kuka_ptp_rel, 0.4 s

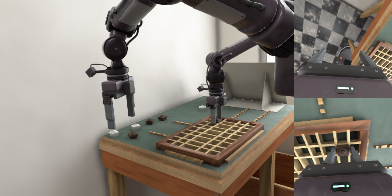R joints 92 44 -114 96 -67 -1 -37, 478 -218 64, 0 0 -100, 0 -100 0, 49. L joints 136 56 -142 99 -75 22 142, 477 373 236, 0 0 -100, 31 -95 0, 110. Torso joints 761. Base. Camera -97 867 462, 67 -71 -22, -74 -67 -8

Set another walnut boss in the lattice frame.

R: PTP_REL {A1 3.35, A2 1.41, A3 1.91, A4 2.40, A5 -4.00, A6 2.02, A7 0.95}
